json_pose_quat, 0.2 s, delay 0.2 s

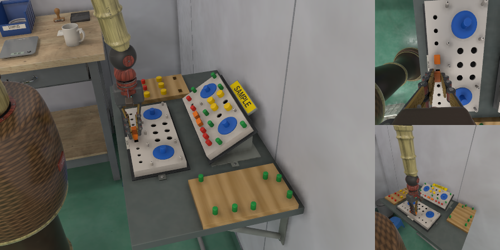R 390 208 72, 0 0 -100, 99 17 0, 17. Base. Camera 547 -825 848, 2 80 -60, 100 -6 -4
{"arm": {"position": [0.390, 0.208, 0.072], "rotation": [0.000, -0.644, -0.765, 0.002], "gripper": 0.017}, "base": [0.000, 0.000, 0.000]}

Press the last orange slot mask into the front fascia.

{"arm": {"position": [0.392, 0.208, 0.060], "rotation": [-0.001, -0.644, -0.765, 0.003], "gripper": 0.000}}
